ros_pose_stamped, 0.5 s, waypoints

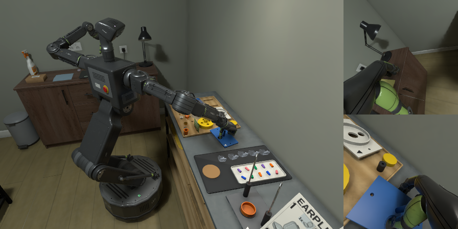R 354 -616 17, 7 7 -100, 90 -44 3, 60, tips 15 7 125, 23 82 125, 6 82 125, -10 40 59, -21 40 53. L 312 482 385, 0 0 -100, -100 0 0, 96, tips 15 12 123, 21 -106 124, 4 -106 125, -13 -107 122, -28 -104 102. Base. Camera -599 -987 815, 63 55 -55, 64 -77 -3
right_pose: {position: {x: 0.3537, y: -0.6161, z: 0.0173}, orientation: {x: -0.847, y: -0.530, z: -0.047, w: 0.010}}
right_gripper: {position: 0.0598}
right_thumb: {thumb_x: 0.0151, thumb_y: 0.0074, thumb_z: 0.1247}
right_index: {index_x: 0.0235, index_y: 0.0822, index_z: 0.1253}
right_middle: {middle_x: 0.0064, middle_y: 0.0821, middle_z: 0.1251}
right_ring: {ring_x: -0.0095, ring_y: 0.0404, ring_z: 0.0589}
right_little: {little_x: -0.0209, little_y: 0.0399, little_z: 0.0534}
left_pose: {position: {x: 0.3123, y: 0.4821, z: 0.3855}, orientation: {x: -0.707, y: 0.707, z: 0.000, w: 0.000}}
left_gripper: {position: 0.0960}
left_thumb: {thumb_x: 0.0150, thumb_y: 0.0120, thumb_z: 0.1231}
left_index: {index_x: 0.0211, index_y: -0.1056, index_z: 0.1242}
left_middle: {middle_x: 0.0040, middle_y: -0.1062, middle_z: 0.1253}
left_ring: {ring_x: -0.0125, ring_y: -0.1069, ring_z: 0.1215}
left_little: {little_x: -0.0281, little_y: -0.1044, little_z: 0.1022}
base: {forward: 0.0000, left: 0.0000, turn_left: 0.000}

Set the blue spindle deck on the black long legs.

right_pose: {position: {x: 0.3536, y: -0.6163, z: 0.0235}, orientation: {x: -0.846, y: -0.530, z: -0.047, w: 0.010}}
right_gripper: {position: 0.0449}
right_thumb: {thumb_x: 0.0171, thumb_y: 0.0375, thumb_z: 0.1207}
right_index: {index_x: 0.0223, index_y: 0.0667, index_z: 0.1234}
right_middle: {middle_x: 0.0061, middle_y: 0.0667, middle_z: 0.1220}
right_ring: {ring_x: -0.0100, ring_y: 0.0410, ring_z: 0.0572}
right_little: {little_x: -0.0210, little_y: 0.0409, little_z: 0.0511}
left_pose: {position: {x: 0.3122, y: 0.4822, z: 0.3855}, orientation: {x: -0.707, y: 0.707, z: 0.000, w: -0.001}}
